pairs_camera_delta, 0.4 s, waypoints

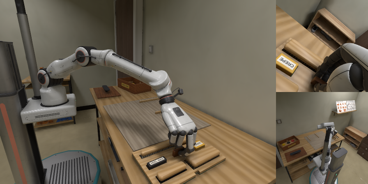R 176 235 582, -1 96 29, 47 26 -84, 8, tips 21 52 176, 34 81 178, 9 81 178, -14 58 81, -31 59 73. Base. Camera 440, 1 -96 -29

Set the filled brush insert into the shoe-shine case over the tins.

position x=-18 y=-53 z=+76 rotation rx=+0.1 ry=-7.5 rz=-2.2 grip=-8 thumb thumb_x=+3 thumb_y=+28 thumb_z=-11 index index_x=-3 index_y=-14 index_z=-6 middle middle_x=-1 middle_y=-13 middle_z=-7 ring ring_x=+0 ring_y=+1 ring_z=-1 little little_x=+1 little_y=+0 little_z=-1 | base forward=+0 left=+0 turn_left=+0.0
